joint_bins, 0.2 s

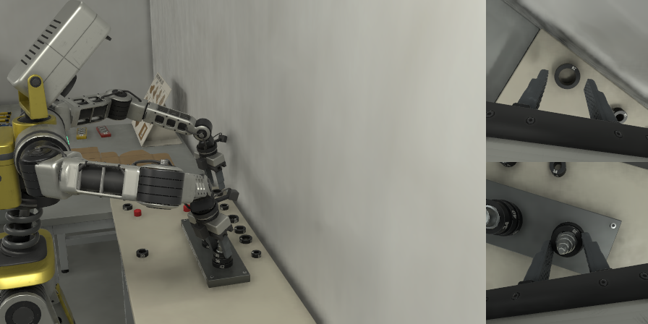R joints 97 48 -117 113 -111 52 -133, 462 -166 66, 32 16 -93, 44 -90 0, 43. L joints 88 40 -110 59 -90 60 -138, 604 349 43, 23 8 -97, 34 -94 0, 54. Torso joints 460. Base. Camera 51 -1527 813, 31 89 -33, 94 -33 0

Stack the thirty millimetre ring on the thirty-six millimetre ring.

128 128 128 128 127 128 130 134 121 124 128 122 127 122 127 125 128 128 128 128
